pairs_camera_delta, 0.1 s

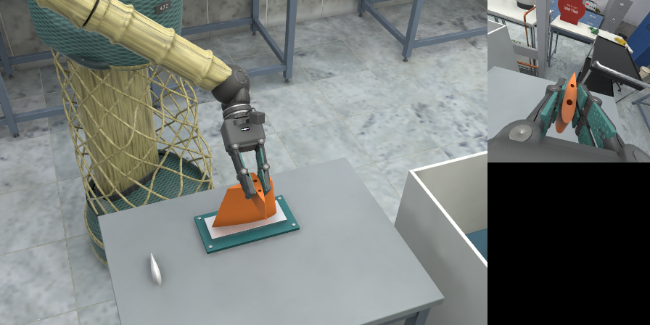R 27 50 1203, 24 94 -23, -95 19 -23, 21. Camera 1104, 0 -74 -68

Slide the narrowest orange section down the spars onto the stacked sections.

position x=+3 y=-9 z=+11 rotation rx=+0.0 ry=+7.4 rz=+6.7 grip=-21
